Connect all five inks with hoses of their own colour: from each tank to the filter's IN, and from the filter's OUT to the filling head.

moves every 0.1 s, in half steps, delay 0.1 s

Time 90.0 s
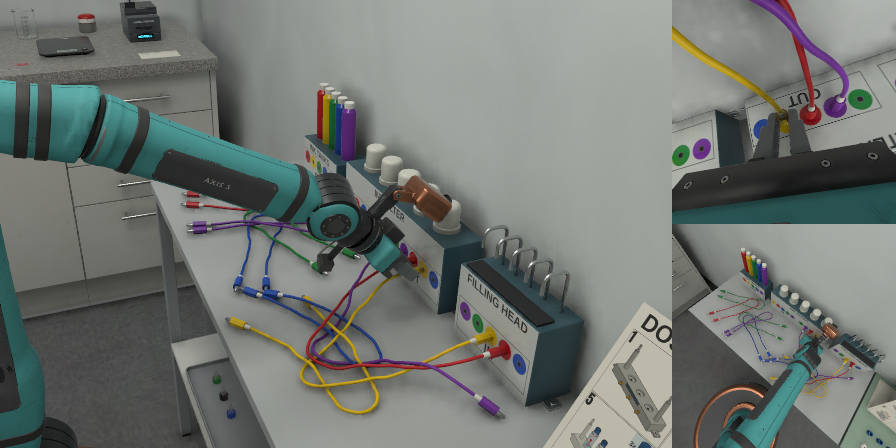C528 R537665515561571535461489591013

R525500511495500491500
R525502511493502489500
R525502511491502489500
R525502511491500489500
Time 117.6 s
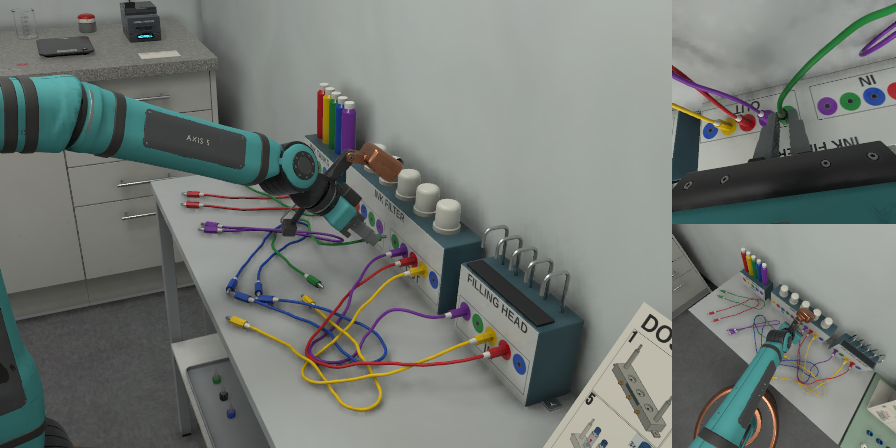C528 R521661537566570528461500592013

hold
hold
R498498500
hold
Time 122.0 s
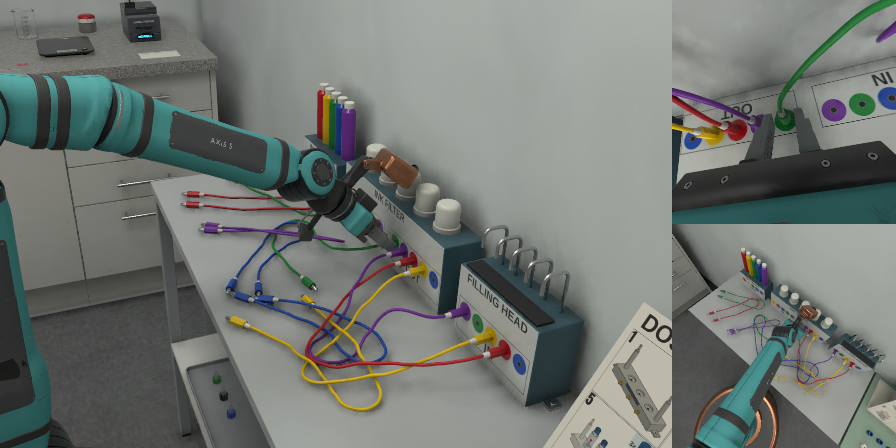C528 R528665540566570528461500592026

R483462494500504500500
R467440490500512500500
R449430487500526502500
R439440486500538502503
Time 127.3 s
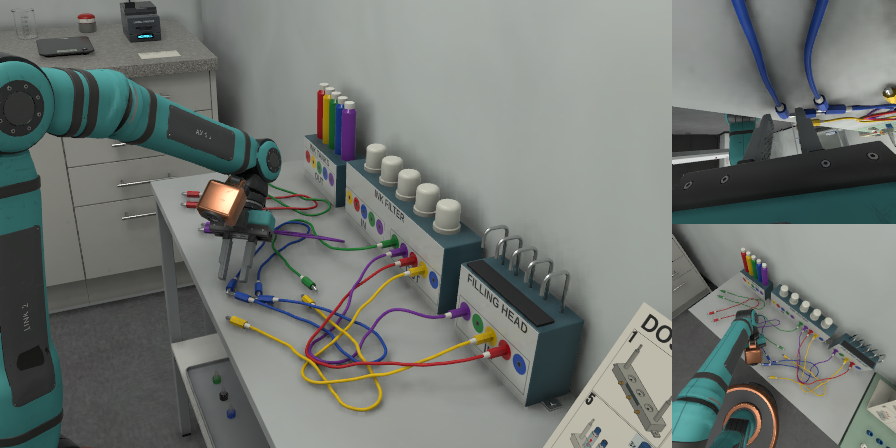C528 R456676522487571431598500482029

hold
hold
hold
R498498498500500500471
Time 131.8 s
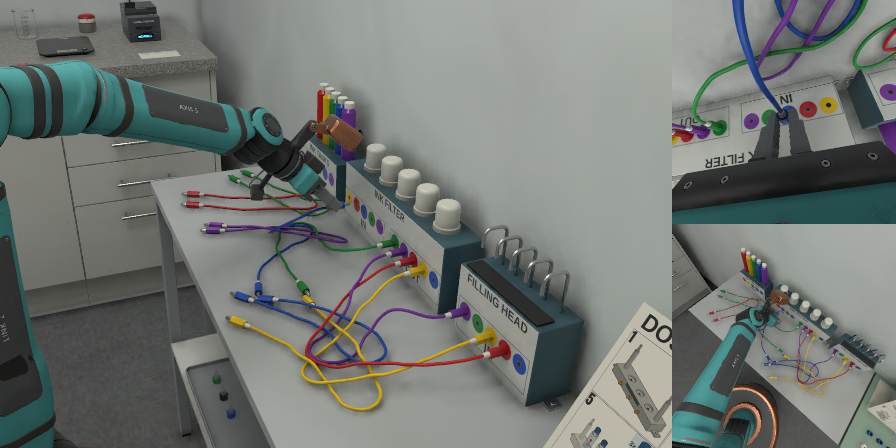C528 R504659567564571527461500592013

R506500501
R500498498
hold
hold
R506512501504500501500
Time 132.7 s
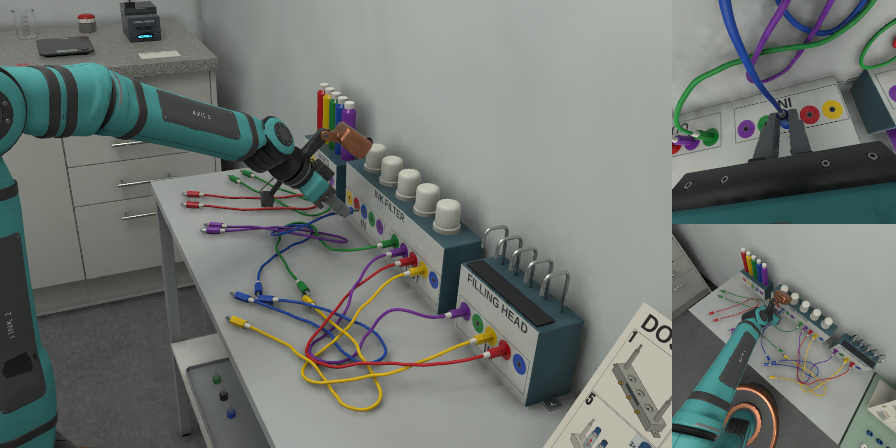C528 R508664569564571530460497592013

R521502507513500506500
R523498507
R523498509508500501500
R525498509502500498500
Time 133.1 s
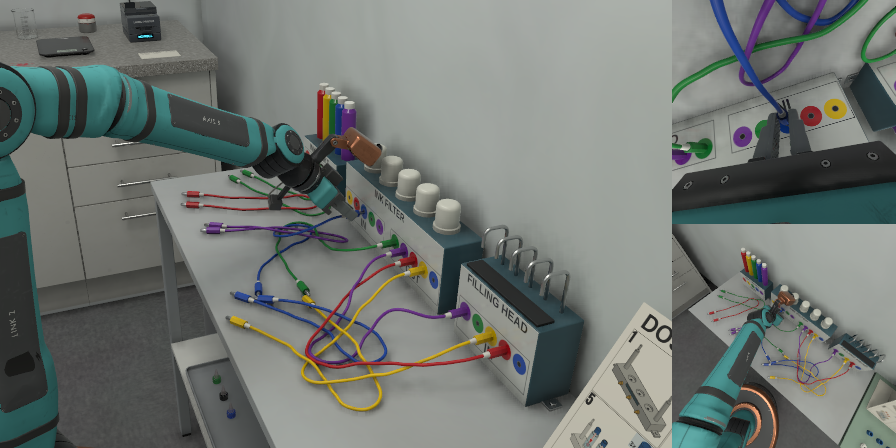C528 R512665571561571535461490591013

R529500512499500494500
R529502512495500491500
R527502512493500489500
R529502512491500489500
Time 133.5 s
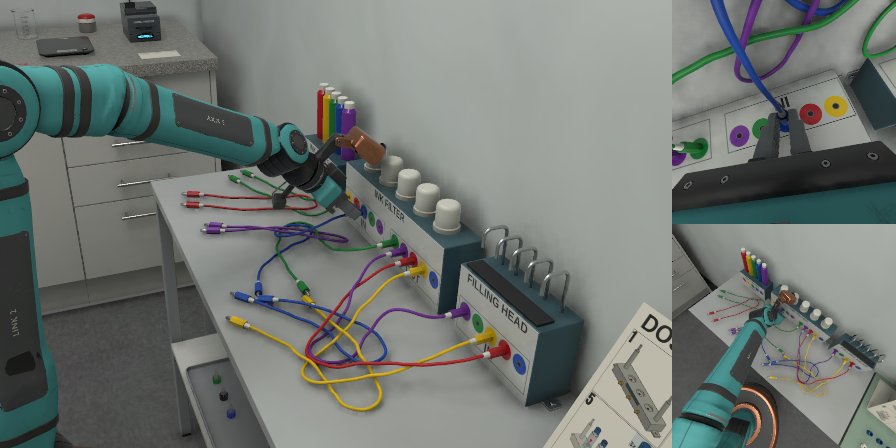C528 R513665571562571534461490591013

R529502512491500489500
R527500510491500489500
R525500509493500489500
hold
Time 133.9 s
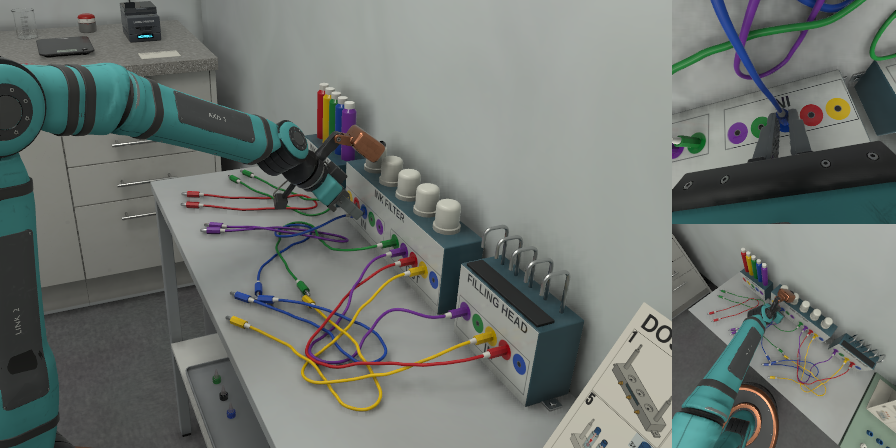C528 R514665572564571530460497592013

hold
hold
hold
hold
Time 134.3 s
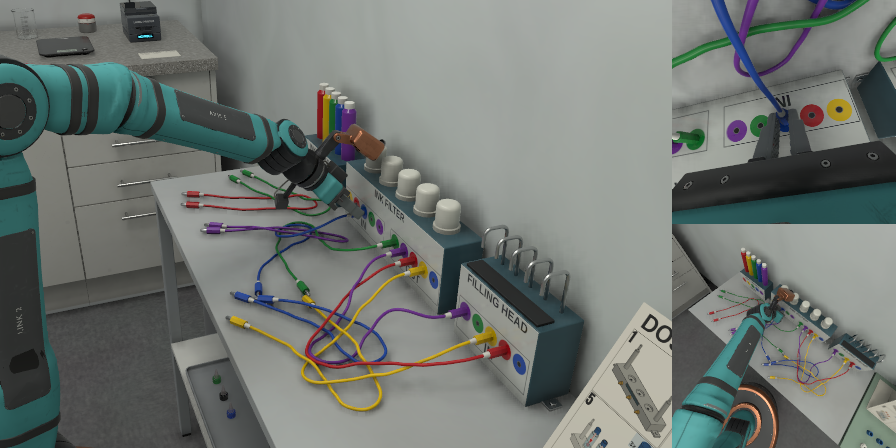C528 R515665572565571528460500592013

hold
R508498501500500498500
R498498498500500500500
R496498498
R496498498500500500500
hold
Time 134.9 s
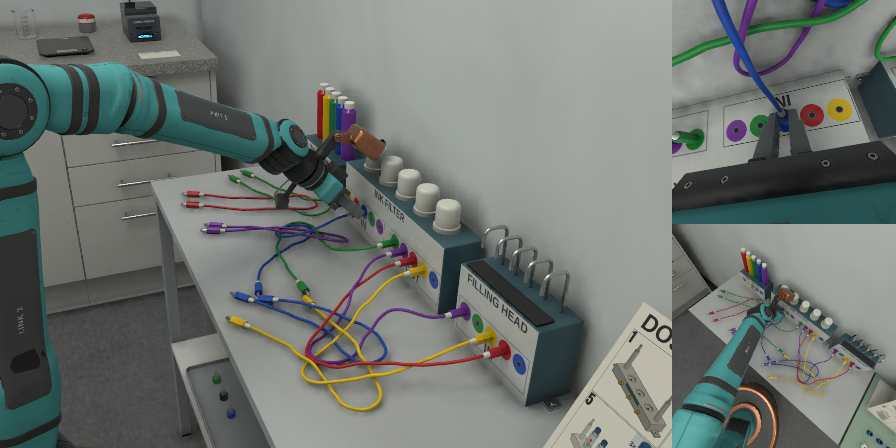C528 R515665572565571528460500592013

hold
hold
R499498496500500500510
R499498496500500500507
hold
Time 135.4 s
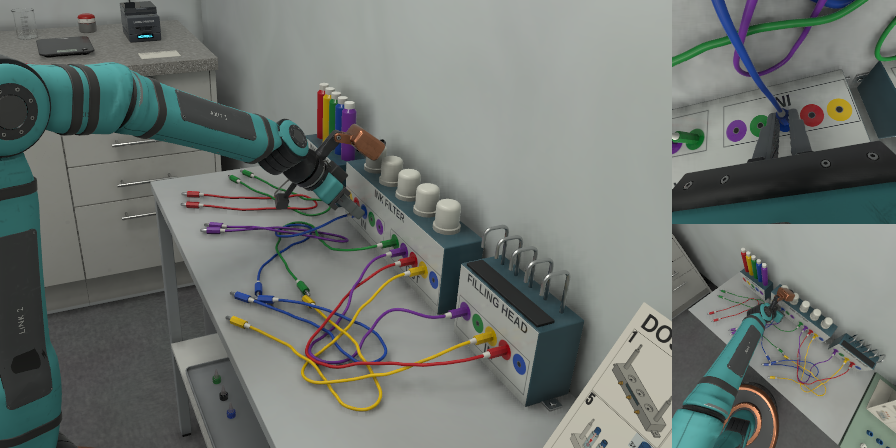C528 R515665572565571528460500592023

R498496498
hold
R496496498501500496500
R494496497503500494500
hold
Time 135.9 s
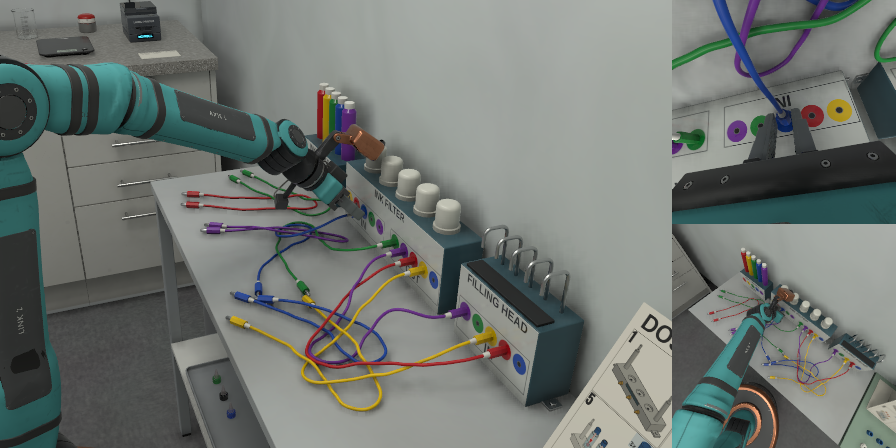C528 R514665572565571528460500592020

R494496497502500496500
hold
hold
hold
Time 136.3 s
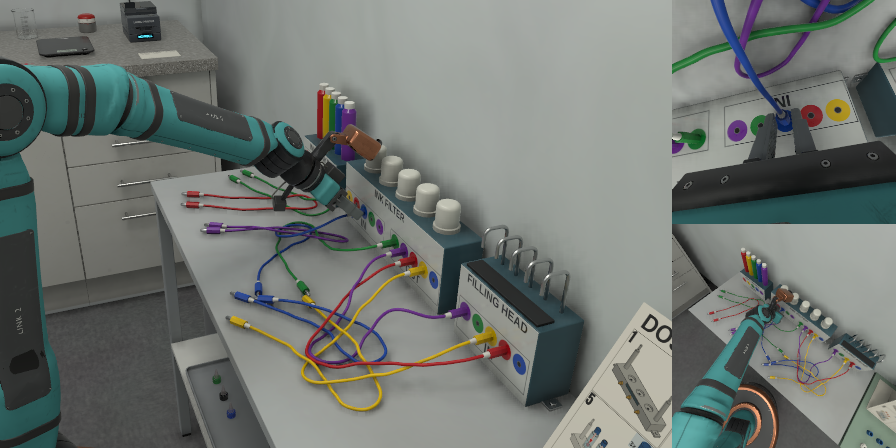C528 R514665572566569529460500592020

hold
R500498498500500500480
hold
hold
hold
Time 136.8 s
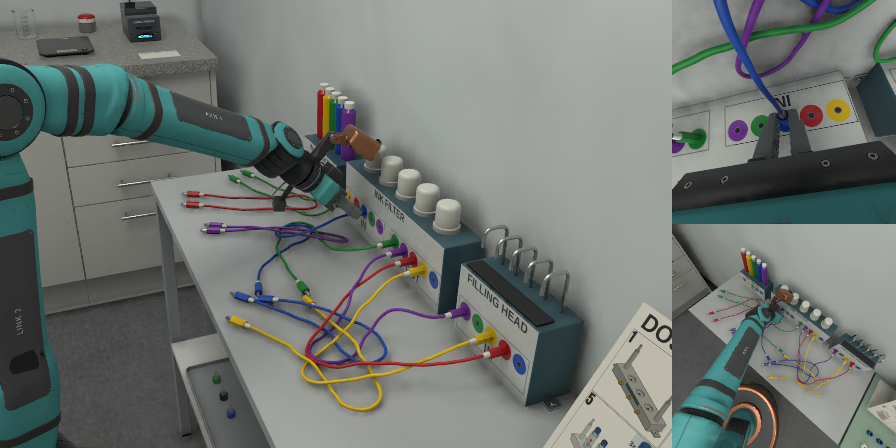C528 R514665572566569529460500592013

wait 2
R504498501504500501500
R510500501510500501500
R516500504514500502500
R519500507516500500500
R519500507516500500500
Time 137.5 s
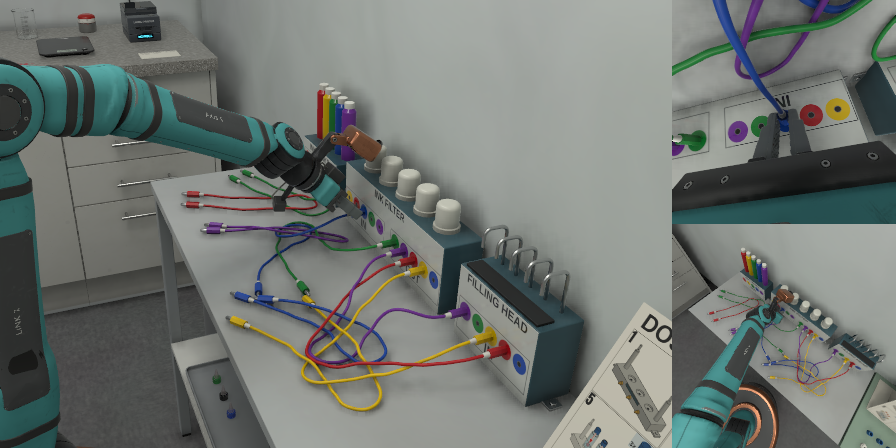C528 R514665572566569531460497592013

R519500509516500500500
R519500509510500499500
R519500509501500496500
R519500509495500491500
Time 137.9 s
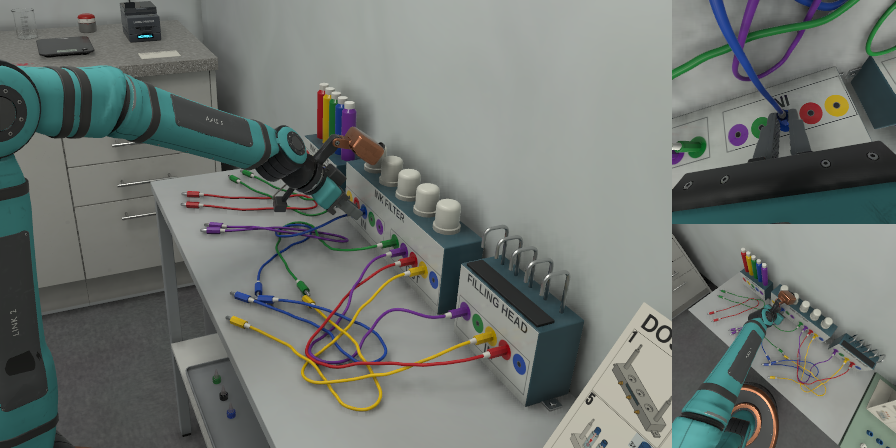C528 R514665572564568535460490591013

R521500509491500491500
R521502509489500489500
R521502509489500489500
hold
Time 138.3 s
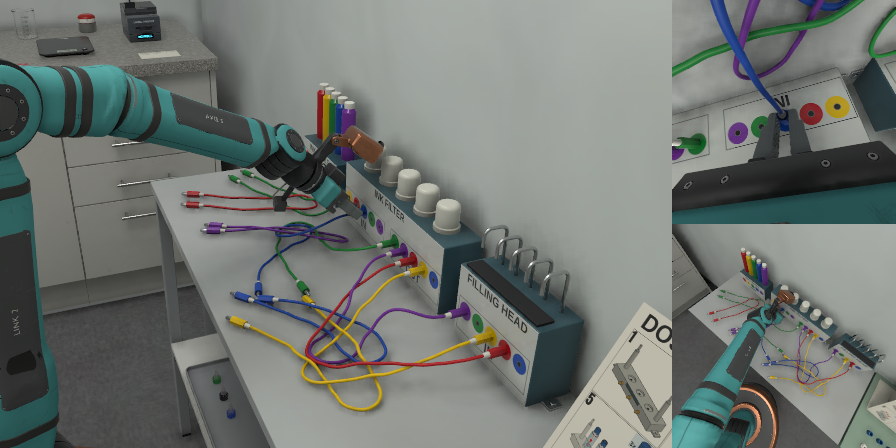C528 R514665572565569532460495592013

hold
R521502507499500494500
hold
hold
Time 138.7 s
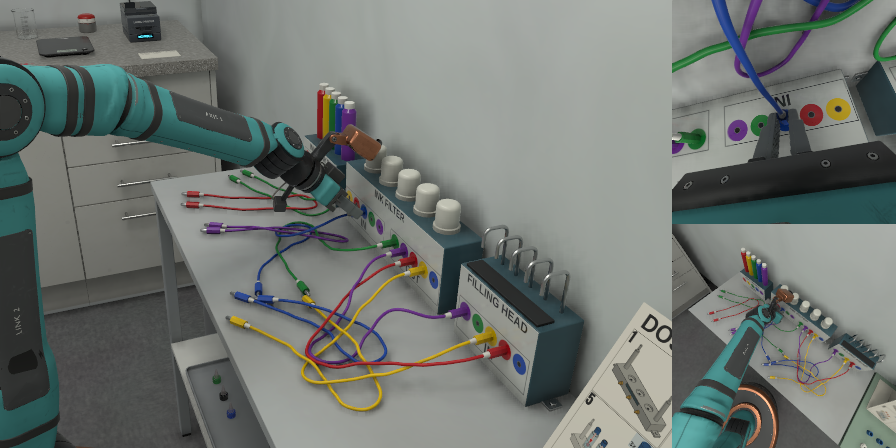C528 R514665572567568530460499592013

hold
R521502507508500497500
R521502509516500498500
R521502509522500499500
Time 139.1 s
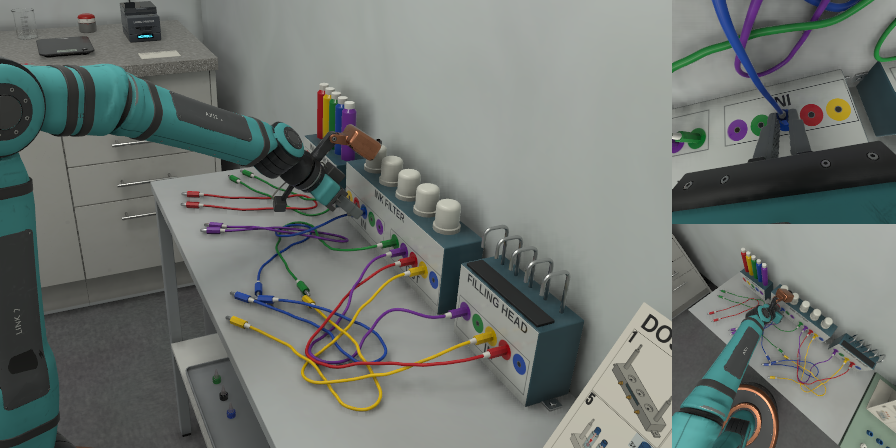C528 R514665572567568530460499592013

R519504509522500499500
R519504509513500496500
R519504507499500492500
R519504507489500489500
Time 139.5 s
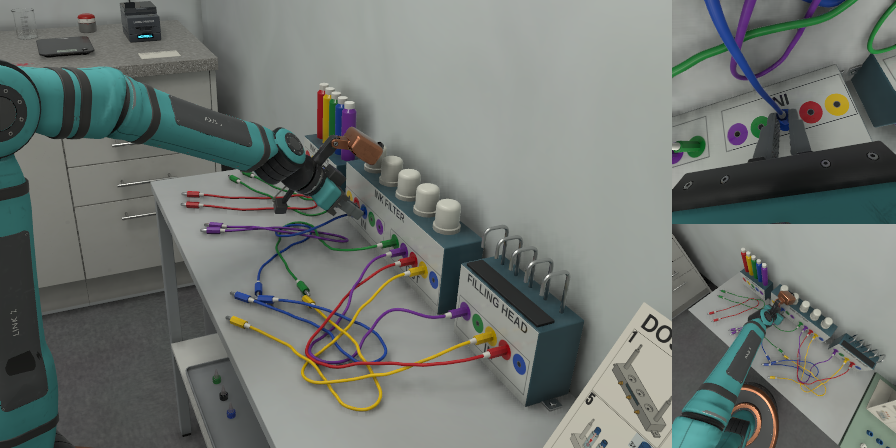C528 R514665572566566536460491591013

R521504507485500488500
R519504509487500490500
hold
R519504507
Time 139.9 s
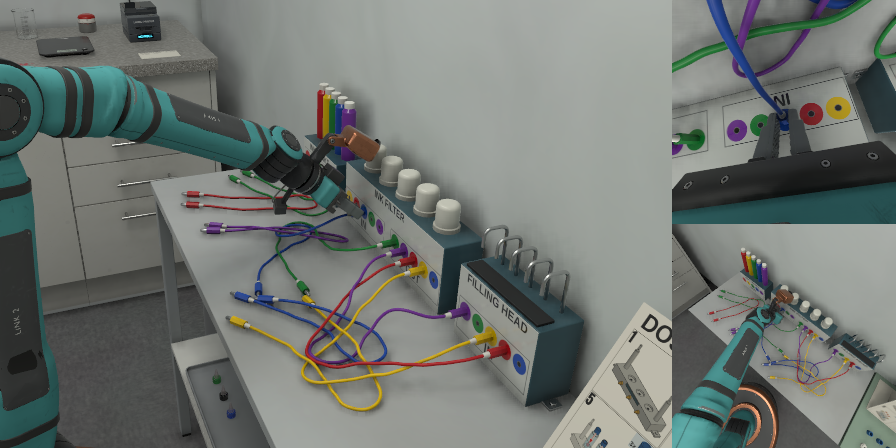C528 R514665572569566531460499592013

hold
hold
R510502501498500502500
R500500498497500506500
R496500498497500508500
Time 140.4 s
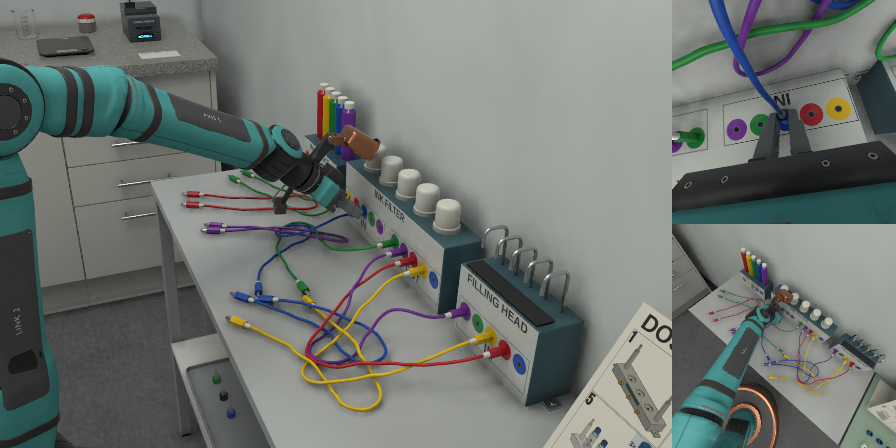C528 R514665572569566530460500592013

hold
hold
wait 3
R499500496500502502513
hold
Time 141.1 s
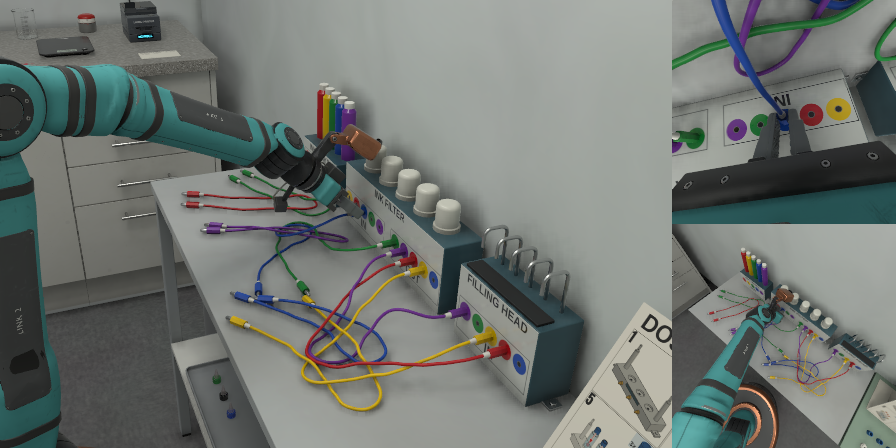C528 R514665572567568530460500592013

R498498498
hold
R492484497500498500500
R483460492500496500500
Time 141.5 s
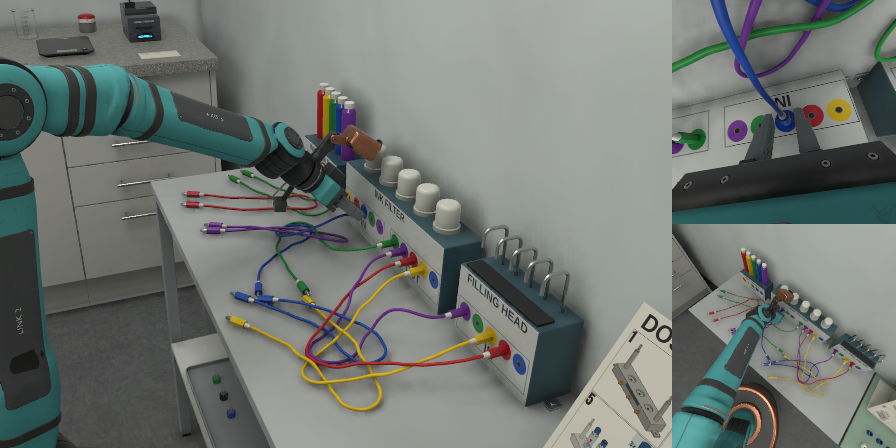C528 R514665572567569529460500592026

R469438490500488500500
R455430490500474500500
R448440495500462500496
R448458497500452500500
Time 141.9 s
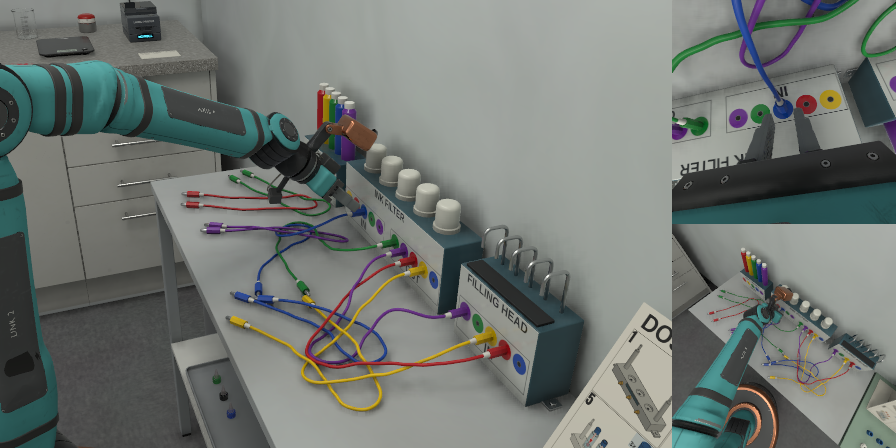C528 R511659571565569532456500590026

R451476502500448500500
R453486502500448500500
R455488504500448500500
R455488504500448500500
